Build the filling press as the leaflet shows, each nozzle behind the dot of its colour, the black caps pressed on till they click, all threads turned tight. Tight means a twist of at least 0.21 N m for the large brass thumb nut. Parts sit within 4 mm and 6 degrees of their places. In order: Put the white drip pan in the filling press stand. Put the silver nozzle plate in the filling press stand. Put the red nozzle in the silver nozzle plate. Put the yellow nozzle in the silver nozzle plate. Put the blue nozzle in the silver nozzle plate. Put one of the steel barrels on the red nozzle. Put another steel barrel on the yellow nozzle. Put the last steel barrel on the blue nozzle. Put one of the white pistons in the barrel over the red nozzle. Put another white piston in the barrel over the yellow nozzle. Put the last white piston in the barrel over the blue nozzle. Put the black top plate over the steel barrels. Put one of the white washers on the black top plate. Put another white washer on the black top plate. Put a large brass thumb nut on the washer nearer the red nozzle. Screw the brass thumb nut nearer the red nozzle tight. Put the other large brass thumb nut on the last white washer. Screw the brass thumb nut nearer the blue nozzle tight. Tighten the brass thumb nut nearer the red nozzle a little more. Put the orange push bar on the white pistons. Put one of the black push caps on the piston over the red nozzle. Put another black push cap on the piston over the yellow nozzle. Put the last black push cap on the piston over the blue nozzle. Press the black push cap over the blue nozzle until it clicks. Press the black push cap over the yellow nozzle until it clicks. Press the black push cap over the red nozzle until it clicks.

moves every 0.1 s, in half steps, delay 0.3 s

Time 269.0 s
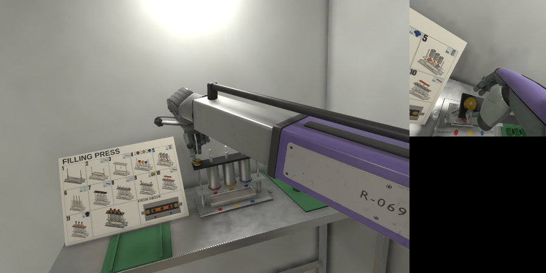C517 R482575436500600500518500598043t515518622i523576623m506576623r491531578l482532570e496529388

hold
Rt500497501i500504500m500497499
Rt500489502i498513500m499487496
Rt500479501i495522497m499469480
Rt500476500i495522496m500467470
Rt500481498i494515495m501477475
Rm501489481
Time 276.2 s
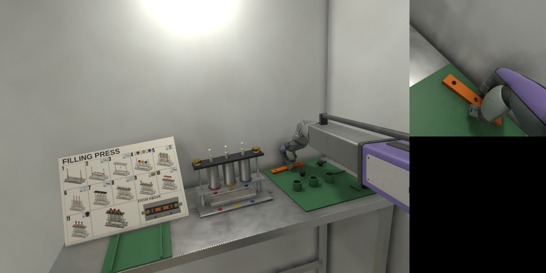C517 R579625486500600500470500595006t515531622i515569623m506536587r491531578l482532570e590572435

R500454497t502517494m500498496r500499496l502500496
R495424494i502483496m500498496r500499496l502500496
R487400488m500499496r500499496l501499496
R473386481500502500500m500499496r500499496l500499496
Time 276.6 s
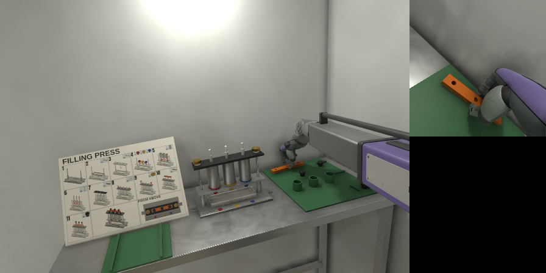C517 R579621486500600500470500595002t515533622i516567623m507534582r492530574l483531565e590569435

R461386473m500499496r500499496l500499496
R447394464500502500500m500499496r500499496
R435404456500502500500m500499496r500499496l500501498
R425412451500504500500
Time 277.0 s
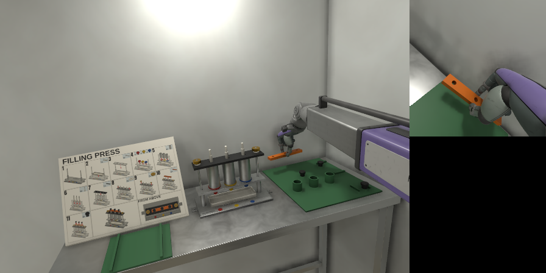C517 R576604484500600500471500596002t515533622i515567623m507533578r492529570l484530560e588557433

R419420446m500500497r500500497l500501499
R413430443498504501500
R411438440498504501500
R406444438498504501500m500501498r500501498
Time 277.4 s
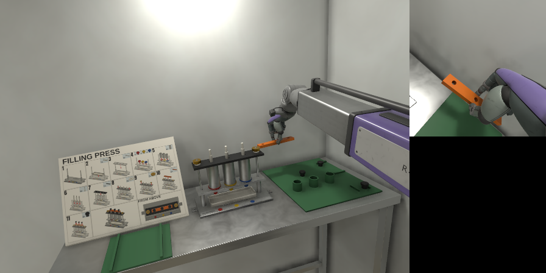C517 R563586475500600500473500596001t515533622i515567623m507532574r492528566l483531557e577541426

R405450437500504500500
R404456435500504500500
R401460435500504500500
R401464435498504501500
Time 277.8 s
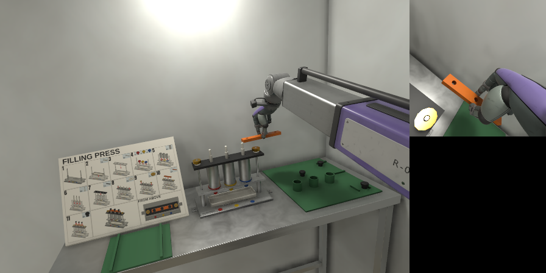C517 R545575464500600500475500597002t515533622i515567623m507532571r492528565l483531557e562530415

R400466434498504501500
R404472435498504501500
R411480440498504501500
R438498459
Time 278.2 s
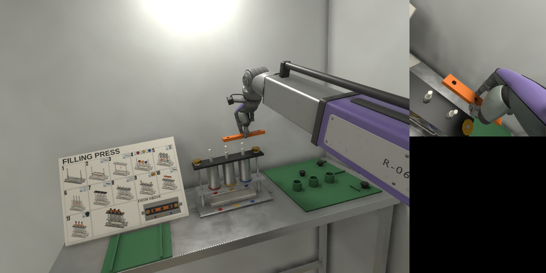C517 R526567452500600500479500598002t515533622i515567623m507533571r492529565l483531556e545524404

R465516475
R488518489
hold
hold
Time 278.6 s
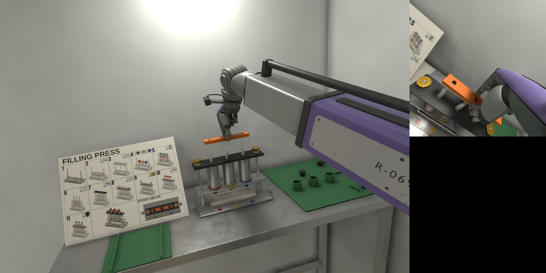C517 R510565442500600499481501598002t515533622i515567623m507533571r492529565l483531556e530521394

hold
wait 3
R504498499
R506498498
hold
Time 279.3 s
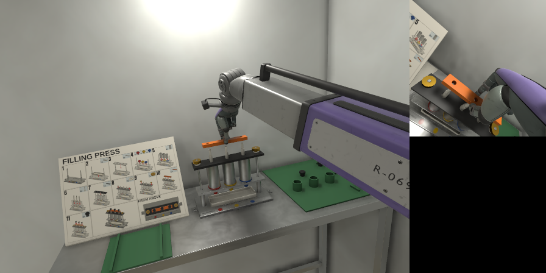C517 R509567441500600499481501598002t515533622i515567623m507533571r492529565l483531556e529523393

R504498499
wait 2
R503502495502500499500
R503506492504498499500
R503510492
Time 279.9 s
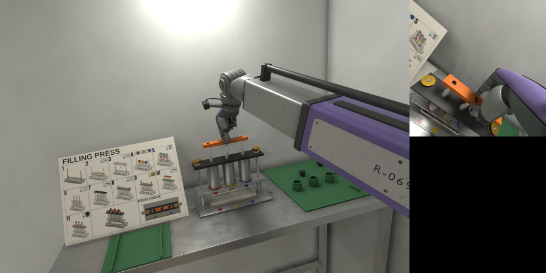C517 R509568441500600499480501598002t515533622i515567623m507533571r492529565l483531556e529523393

R503512495
R503514497
R503514497
R503514497
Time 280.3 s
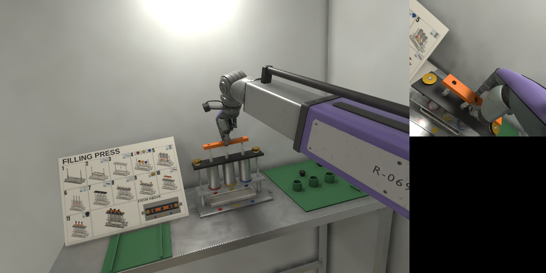C517 R510569441500600501480499598002t515533622i515567623m507533571r492529565l483531556e529525392

R502514499
R503516500
R503514500
R504508499
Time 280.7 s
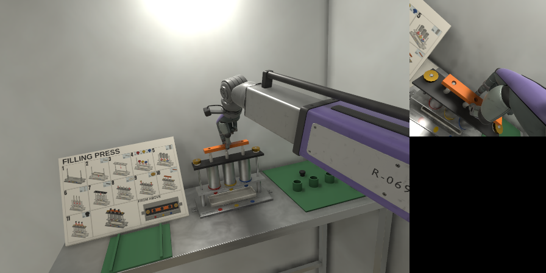C517 R510573440500600501480499598002t515533622i515567623m507533571r492529565l483531556e529528391

R503502497
hold
Rt501516494m500500499r500500498
hold
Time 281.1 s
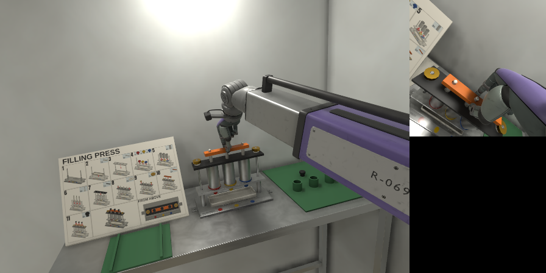C517 R510575441500600501480499598002t515533622i515567623m507533571r492529565l483531556e529530391

Rt500508497i501491498r500500499
R502498499t501500500i500501500m500500501r500500501
Rt500499500
hold
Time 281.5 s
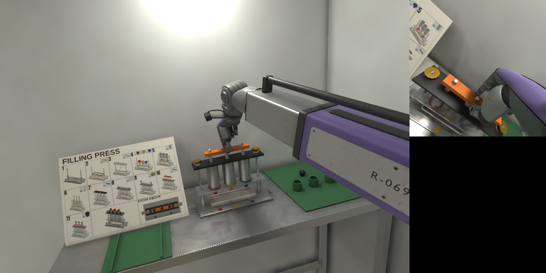C517 R510575441500600501480499598002t515533622i515567623m507533570r492529564l483531556e529531391

R504498499t500499500i500501500
Rt500499500r500500499
Rt500495500i500505500r499500500
R502496499t500490500i500507500m500501507r500500503l500500502
R502486499t500491500m500502507l499500509
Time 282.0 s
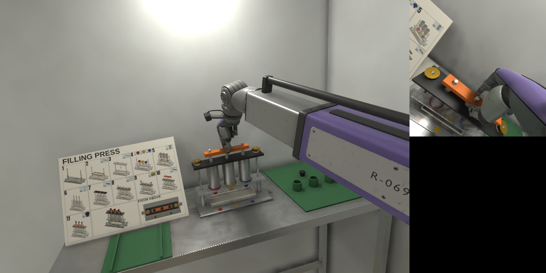C517 R510576441500600501480499598005t515531622i515569623m507533571r492529565l483531557e530531391

R503472497i500503500m500502510r500502509l499500506
R503462497i500499500m499502505r499502507l500501509
R503460497r499502506l500501505
R502466499m500501503r499501505l500501506
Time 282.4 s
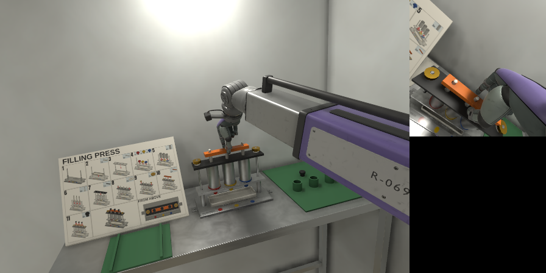C517 R509574441500600501480499598018t515522622i515576623m507534577r492529569l482531561e529529391

Rm500501503r500501503
hold
Rm500501502l500501502
Rm500500502
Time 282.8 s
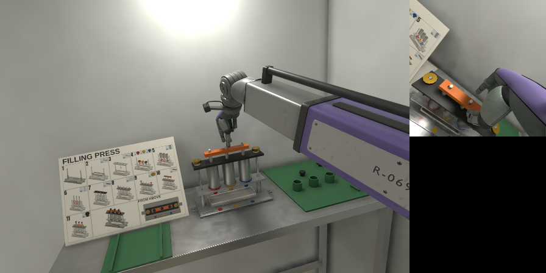C517 R510568440500600501480499598019t515521622i515574623m506535581r491531576l482532567e529524391

Rm500500502
Rt500497501i500505500m499502504
Rt500488502i502514500m498512520
Rt500477501i505523498m498532534
Rt500473499i505524496m499553534
Rt500479498i506517496m498554519
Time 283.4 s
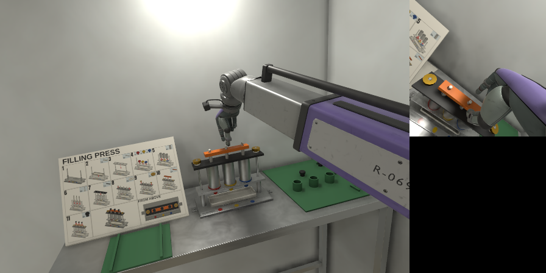C517 R509568440500600501480499598022t515520622i515576623m506537587r491532578l482533570e529524392

Ri505509498m503541505
Rt500496499i503503499
Rt500499500
R506498500t500502500i500499501m501498500
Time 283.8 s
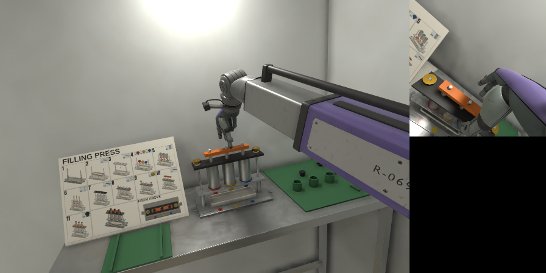C517 R509568440500600501480499598090t515492622i522602620m504591624r491532578l482533570e529524392

R521504506500502500500t500506500i500495502m500493500
R540510513500504500500t500509500i500492502m500490500
R568520520500506500500t500511500i500490503m500489500
R590528527500508500500t500511500i500491502m500489500
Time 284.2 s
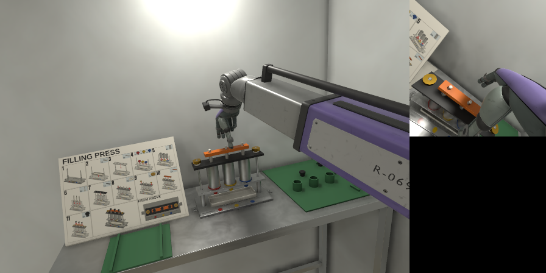C517 R510568441500600501480499598093t515491622i524603619m506603623r491532578l482533570e530524392

R607534534500508500500t500511500i500493502m500488500
R611534536500508500500t500511500i500492501m500488500
R612536538500508500500t500509500i500491501m500488500
R612536538500510500500t500507500i500489500m500495500
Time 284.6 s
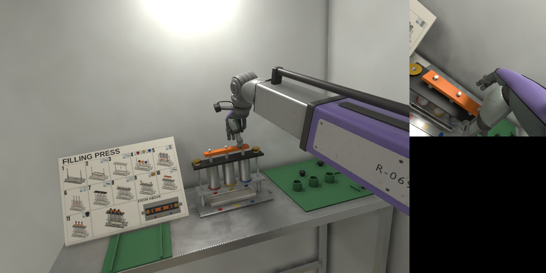C517 R523572445500600500484500599072t515504622i524592622m506590623r491532578l482533570e542529396

R611536536500510500500t500505500i500489500m500495500
R612536535502510499500t500505500i500491500m500496500
R610538535502510499500t500506500i500498500
R608540536502510499500t500499500i500499500m500499500
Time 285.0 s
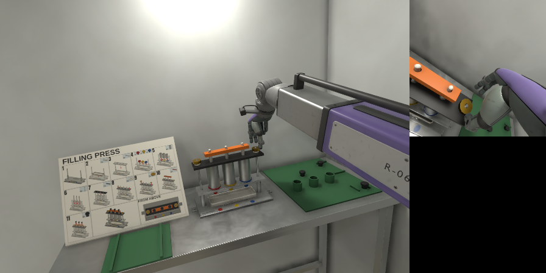C517 R544580453500600500490500599050t515514622i524581623m506578623r491532578l482533570e559535402

R608546536500508500500t500501499i500496499m500497499r500499499
R604552534500508500500t500497500i500498500m500500499
R596564531500508500500t500502500m501500500
R586574529502508499500t500503500i500501500m500499500
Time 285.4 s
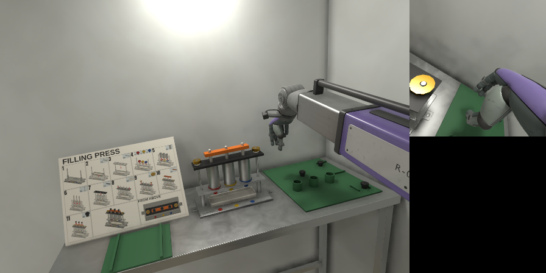C517 R565588460500600500496500600042t515518622i524576623m506574623r491532578l482533570e575542408

R569584522502506499500t501511498i500496499m500495499r500500497l501499498
R553588515t500502500i500501500m500501500r500501500l500500501
R531576508500502500500i500501500
R514554504500502500500m500503501r500500501
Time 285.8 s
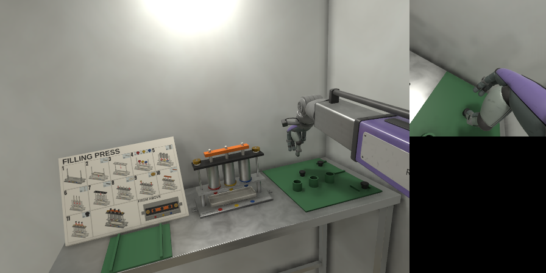C517 R581599465500600500500500600040t515519622i524574623m507574623r492531578l482533570e585550412

R504528499
hold
hold
hold
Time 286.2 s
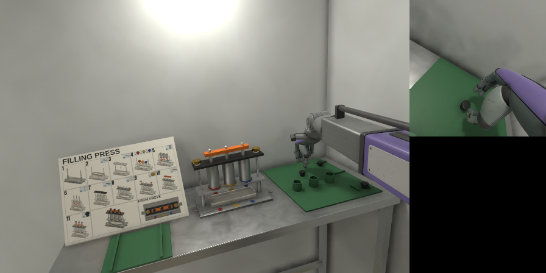C517 R589614468500600500502500600038t515521622i524574623m507574623r492532578l481532571e591563415

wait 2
R499498498
hold
R499498498
hold
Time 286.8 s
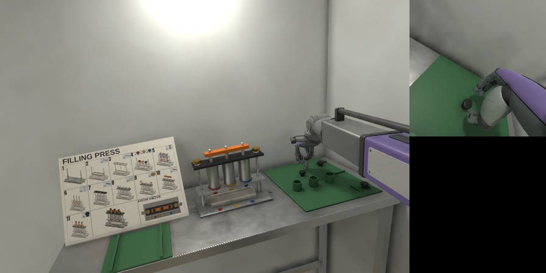C517 R589615468500600500502500600038t515521622i524574623m506574623r492531578l481532571e591564415

hold
R500510500
R500522500
R500532497
R500532497
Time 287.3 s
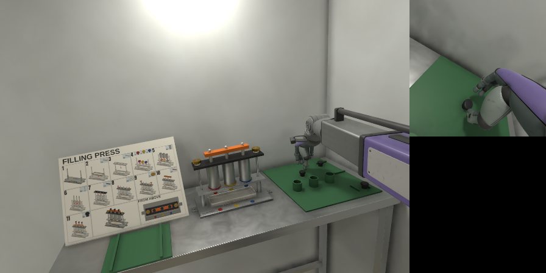C517 R588615468500600500502500600038t515521622i524574623m506574623r492531578l481532571e591564415

R500526497
R502514499
R502506499
hold
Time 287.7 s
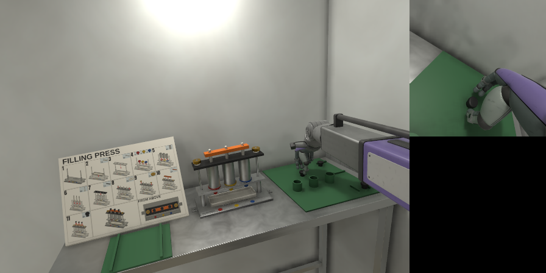C517 R588622468500600500502500600038t515521622i524574623m506574623r492531578l481532571e590570415

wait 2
Rt500504500i500498500m500496500
Rt500506500i500496500m500495500
Rm500495500
Rt500505500i500496500m500495500
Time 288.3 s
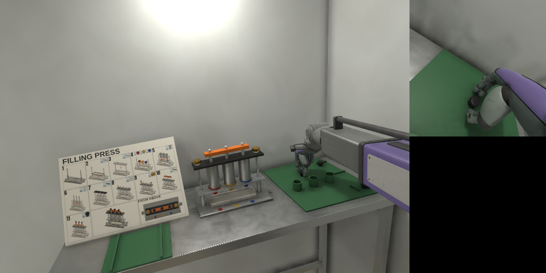C517 R588623468500600500502500600038t515521622i524574623m506574623r492531578l481532571e590571415

Rt500504500i500497500m500495500
Rt500504500i500496500m500495500
Rt500504500i500496500m500495500
Rt500504500i500496500m500495500
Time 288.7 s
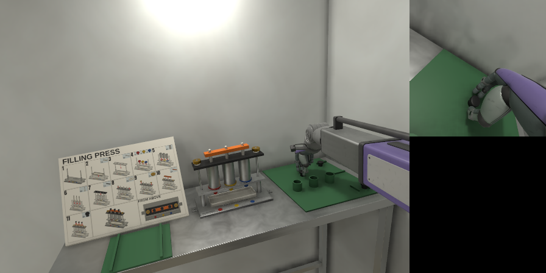C517 R588623468500600500502500600026t515527622i524569623m506567623r492531578l481532571e590571415

Rt500499500i500496500m500499500
Ri500496500
Ri500496499m500500499
Ri500496499
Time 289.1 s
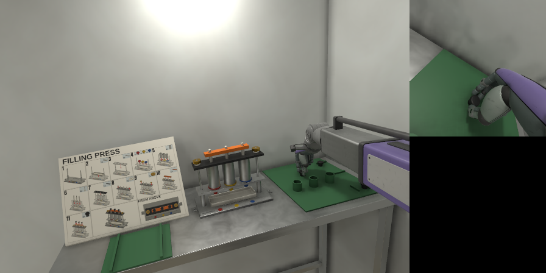C517 R588623468500600500502500600020t515530622i524565623m506564624r492531578l481532571e590571415

Rt500507498i500499500m500496499r500500499l501500500
Rt501513497i499498500m500494499r500499496l501499497
Rt501510498m500495499l502499496
Rt501510497i499496499m499495498r500499496
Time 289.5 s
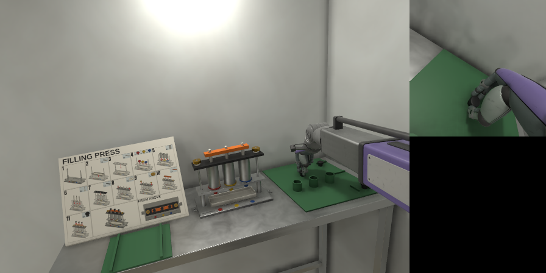C517 R588623468500600500502500600020t515527622i524562622m506563623r492531578l481532571e590571415

R500488497t501510497i499494499m499493497r500499496l502500496
R500470497t501511496r500499496l502500496
R497444497r500499496
R495416497r500499496l501499496
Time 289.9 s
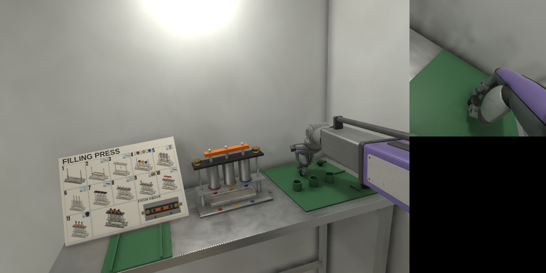C517 R588623468500600500502500600018t515530622i523563623m506563623r492530575l483531567e590571415

R485396495r500499496l500499496
R472386490
R460390484t501513496m500493497r500499496l500500497
R449396481t501515495i499494498m500492497r500499496
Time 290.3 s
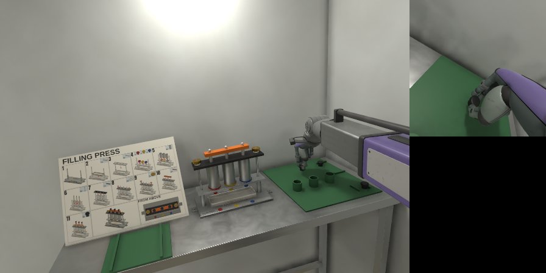C517 R587611468500600500503500600017t515530622i523562623m506562623r492529571l484531562e589558414

R435404477t501517494i499493498m500491496r500500496
R422414475l500501499
R414424471r500500497
R407432469t501516495r500500497
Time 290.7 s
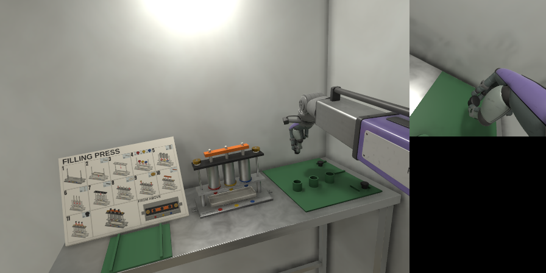C517 R579591465500600500503500600017t515530622i523562623m506562623r492528567l483530558e581541411

R403442468
R399448466
R398454465
R396462466
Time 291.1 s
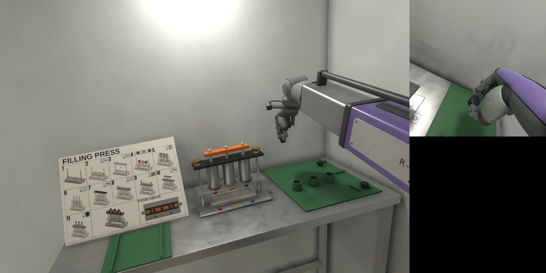C517 R562576460500600500503500600017t515530622i523562623m506562623r492528564l483531557e566530406

R395466464
R392472464
R391474463
R389478464
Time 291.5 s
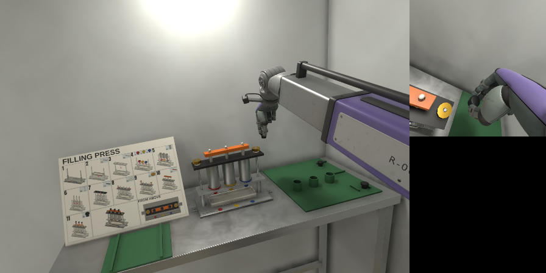C517 R542568453500600500503500600017t515530622i523562623m506562623r492528564l483531557e549524401

R392480464
R389484464
R395490464
R398496465
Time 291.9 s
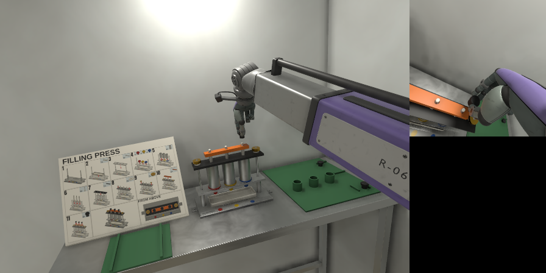C517 R520564447500600500503500600017t515530622i523562623m506562623r492528564l483531557e530520395

R418508470
R450520482
R479522491
R495512497t501513496i499494499m500492497r499501499
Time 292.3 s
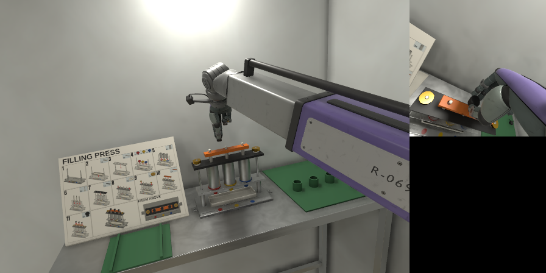C517 R499563440500600500503500600017t515530622i523562623m506562623r492528564l483531557e513520391

Rt500511497i499495499m500494497l501500500
hold
hold
Rt501512496i500496499
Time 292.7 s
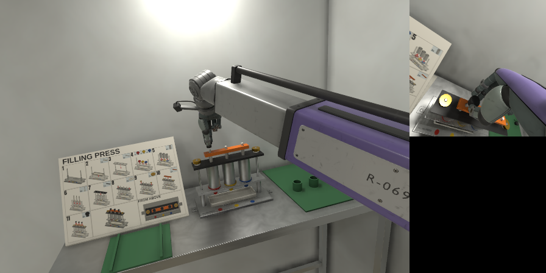C517 R494566438500600500503500600017t515530622i523562623m507562623r492529564l483531557e511522390

hold
R504498499
hold
R504498499
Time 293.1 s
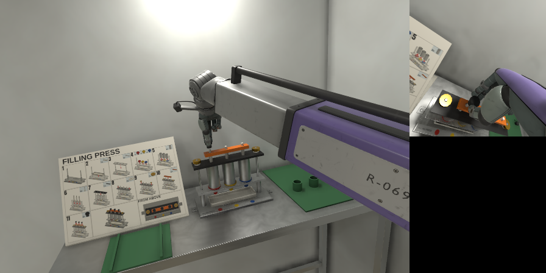C517 R494566439500600500502500600017t515530622i524561623m507562622r492529564l483531556e511522390

hold
hold
R503500497498500504500
R502502496498500507500
R502508496
